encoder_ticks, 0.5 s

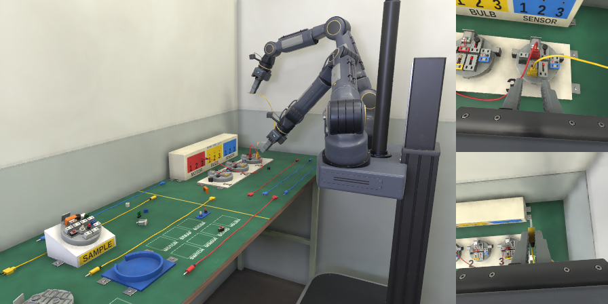R joints -26 27 -36 79 -2 49 -6, 604 -273 339, 46 -1 -89, -2 -100 0, 10. L joints -77 78 -42 95 -16 9 75, 484 -141 80, 64 -2 -77, -1 -100 2, 30. Torso joints 535. Base. Camera -156 1398 483, 46 -85 -24, -88 -48 -1
1750,2356,1637,2944,2029,2610,1981,10,1170,2941,1574,3126,1870,2153,2906,30,535,0,0,2048

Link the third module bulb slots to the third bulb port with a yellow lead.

1671,2476,1643,3039,2024,2446,2114,0,1112,2836,1527,3258,1909,2204,2936,26,535,0,0,2048
